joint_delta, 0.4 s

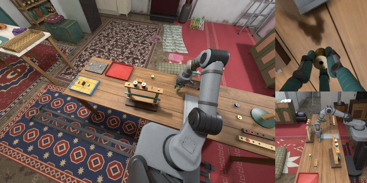R joints 22 -29 55 93 -10 36 -110, 610 -16 72, 0 0 -100, -95 -30 0, 27. Torso joints 836. Base. Camera 5 190 854, 49 17 -86, 32 -95 0

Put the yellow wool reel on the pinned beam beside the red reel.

R476463395576491532554492 B500500500
